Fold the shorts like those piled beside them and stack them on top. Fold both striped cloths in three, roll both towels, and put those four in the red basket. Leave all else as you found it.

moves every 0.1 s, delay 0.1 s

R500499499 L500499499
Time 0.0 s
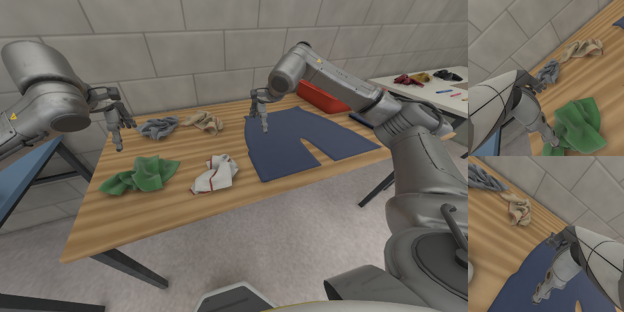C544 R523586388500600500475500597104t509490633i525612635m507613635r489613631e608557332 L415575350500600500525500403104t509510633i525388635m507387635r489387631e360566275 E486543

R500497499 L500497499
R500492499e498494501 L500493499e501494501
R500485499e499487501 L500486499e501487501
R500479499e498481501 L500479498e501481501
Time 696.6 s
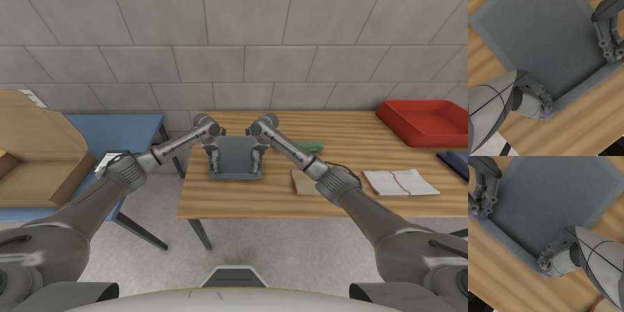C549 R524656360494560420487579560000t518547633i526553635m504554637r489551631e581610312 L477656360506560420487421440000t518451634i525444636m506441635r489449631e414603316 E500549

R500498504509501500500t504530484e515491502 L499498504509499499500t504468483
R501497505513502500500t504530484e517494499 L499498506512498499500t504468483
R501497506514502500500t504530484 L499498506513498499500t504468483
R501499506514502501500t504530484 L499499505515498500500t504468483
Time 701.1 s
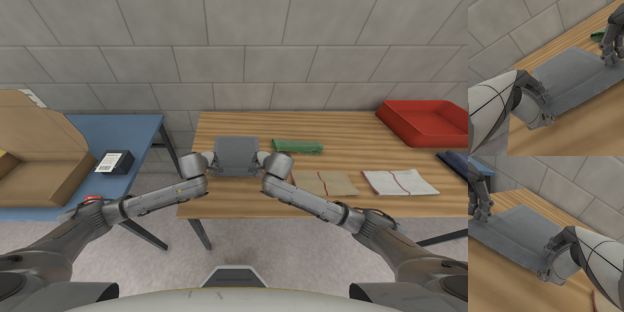C549 R524650358486599507497493600028t515529634i525573636m507573635r489573632e604625283 L477651358514599507497507400028t515471634i525427635m507427635r489427631e392620288 E500549

R500502498502501500500i500499500r500499500 L501502498502500500500m500501500r500501500
R499505496504501500500t500503500i500498500 L502504496503500500500t500498500
R498507495504501500500t501507499i499496499m500498500 L502506495504500499500t500493498i500503499m500502499
R499506495504500500500t500501500i500499500m499500500 L501506496505499499500t500499500i500499500m500501500
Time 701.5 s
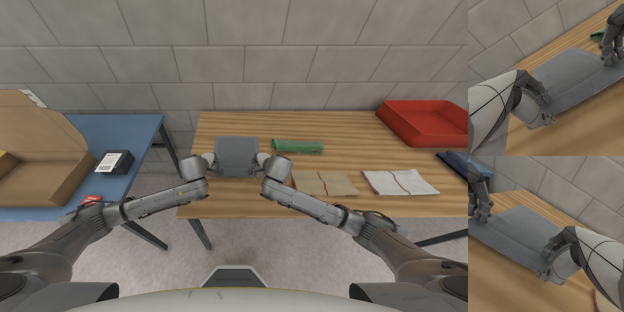C549 R523652357486598510498490599026t515530634i525571636m507573635r489572632e604626281 L477652357514599509498510401027t515470634i525427635m507428635r489428631e392621287 E500549

R500508497m500499500 L500509498t500496499i500502500m500502500
R500509499 L500510499t500492498i499504499m500503499
R500510500 L500509500t501488497i499507499m500504499
R500509499 L500509499t499505501i500498500m500499500r500501500
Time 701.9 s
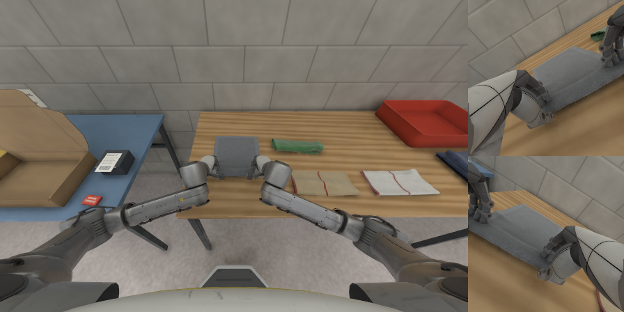C549 R523655357486598513498487599024t515531634i525571636m507572635r489572632e604628278 L477656357515598513498513401016t516463632i524431634m507431635r489428631e392624283 E500549

R500507499 L500507499i501497501m500497501
R500504499 L500505499
R500504499 L500504499t499503501
R500504499 L500504499i500499501m500498501r500499500
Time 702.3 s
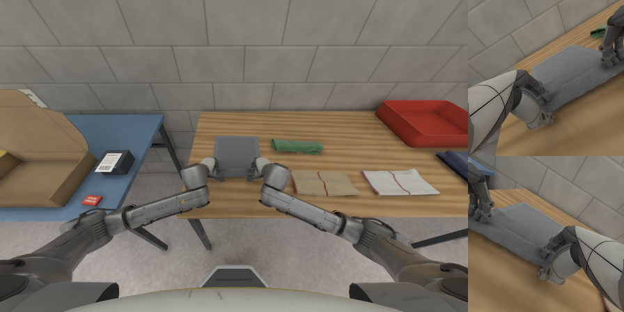C549 R523658357486598513498487599024t515531634i525571636m507572635r489572632e604629277 L477658357515598513498513401024t515470634i525430635m507430635r489429631e393625282 E500549

R500503499r500499499 Lm500497501
hold
Rm499499501
Lm500497502
R500502499500501500500t500502500i500498500r500499500 Lt500498500i500502500m500499501r500501500
R501503500501501500500t501505500i500495500m500496500r500496500 L500503500501500500500t501495500i500505500m500503501r500505500
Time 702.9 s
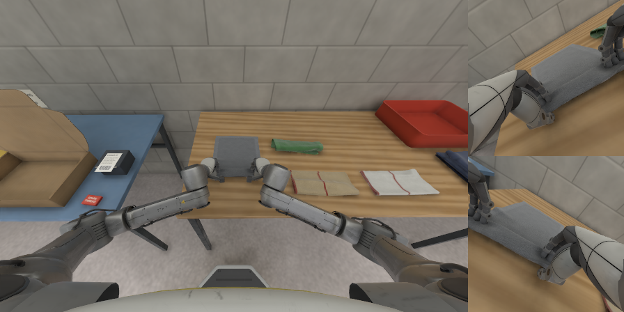C549 R523658357486598513498486599024t515531634i525571636m506571635r489572631e604629277 L477659357515598514498514401024t515470634i525430635m507430634r489428631e393625282 E500549

R501503500502501500500i500495500m500494500 L500503501502500500500t501495500i500505500m500503501e499499500
R501503500503500500500t501505500i500494500r500496500 L500503501503500500500t501495500i500505500m500503501r500505500
R500503500503500500500t501504500i500494500m500495500r500496500 L500503500503500500500t501496500i500506500m500504501r500505500
R501503500503501500500t501504500i500494500m500494500r500496500 L500503500503499500500t501496500i500506500m500503501r500505500
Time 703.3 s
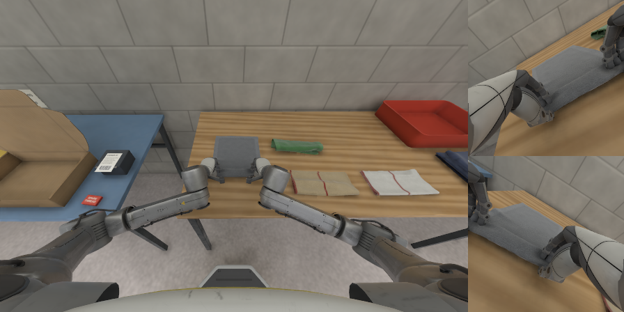C549 R523659358486598517499483598015t516536634i525566636m506567636r489568631e603630276 L478659358514597517498517402014t516465634i525435636m507434634r489432631e393625282 E500549

R500503500503501500500t501504500i500493499r500496500 L500503500503499500500t501496500i500506500m500504501r500505500
R500503500503501500500t501504500i500492499m500499500r500496500 L499503500503499500500t501496500i500507499m500504500r500506500
R500503500503500500500t501504500i500493499r500496500 L499504500503500500500t501496500i500507499m500504500r500506500
Rt501505500i499494500r500496500 L500504499502500500500t501495500i500507499m500505500r500506499
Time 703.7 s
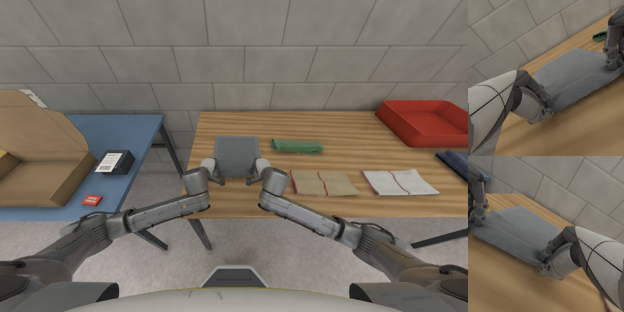C549 R523659359486597522500478597006t517539635i525559636m506563635r489564631e603631274 L477659359514596522499522403005t517461635i525441636m507438635r489437632e393626280 E500549

Rt501506500i499493499r500495500 Lt501494499m500500501r500507499
Rt501508498i498494498m500499500r500494500 Lt501493499i499505499m500499500r500507499
Rt503522492i497486495m500493498r500491500 Lr500506500
Rt505535484i495480491m499489496r500491499 Lt502485495i498507497m499505498r500505500
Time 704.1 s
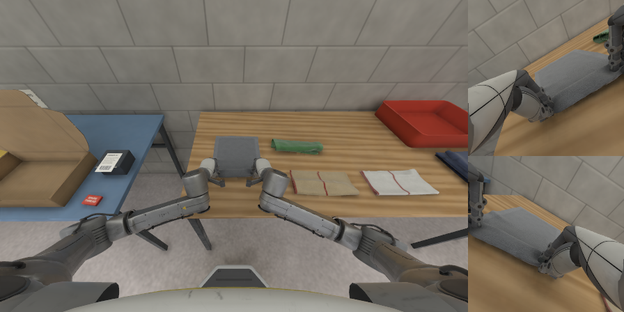C549 R523659359486596524500476597004t517539636i526556636m506563635r489560632e603632274 L477659359514596525499525403000t517459635i525446636m507439635r489444632e393627280 E500549

Rt505540481i494478490m499489496 Lt503472488i496513494m499509497
Rt505539481r500493497 Lt505463481i495517491m499513495r500507496
Rt505538481i494477489r500494497 Lt505464482i496518491r500507497
Rt505539481m500491496 Lt505465482
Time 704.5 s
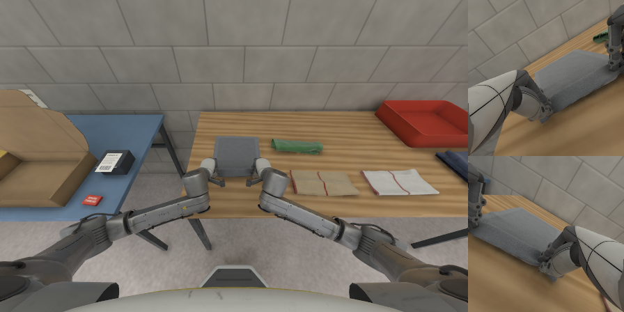C549 R523658359486596524500476597001t517541635i527556636m506559634r489554632e603632274 L478659359514596524499525403000t517456635i522448635m506443634r489448631e393627280 E500549

Rt505539481 Lt504468483m500503499r500502499
Rt505538481i493476489 Lt504469483r500503499
Rt505538481 Lt504469483
R501502500497501500500t505538481 L499501501497500499500t504469483m500502499r500502499
R501498502491500500500t505538481e503491516 L499497502491501500500t504469483
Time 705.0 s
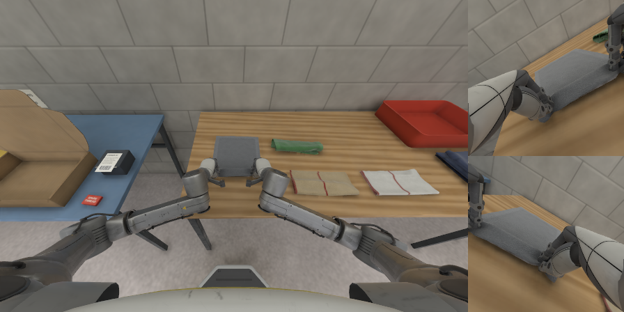C549 R523658359486596524499476597000t517541635i526557636m506559634r489551630e603632274 L477659359514596524499524403000t518452633i526446636m506449631r489451630e393627280 E500549

R501493503486498500500t505538481 L499493503486501501500t504469483
R502490503483498500500t505539481 L499489503483502501500t504469484
R502489503482498499500t505539481 L499488504483502500500t504469484
R501490504482497499500t505539481 L499489504482503500500t504470484
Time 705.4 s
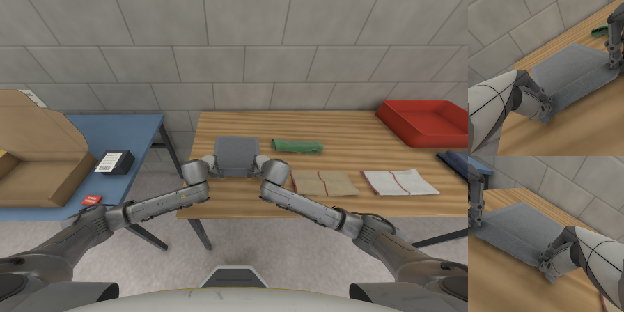C549 R524656359486599508498492600000t517541635i526557636m506559634r489549629e604627281 L477657359514599507498508400000t518452633i526446636m506450631r489453629e393622286 E500549

R500491506483497499500t505539481 L500492506482503501500t504470483e504478529
R500493507482497499500t505539481 L500493507482503501500t504470483i493522489e506478529
R500493508482498500500t505539481 L500493508483502501500t504470483e508480526
R501493508482498500500t505539481 L499493507483502501500t504470483
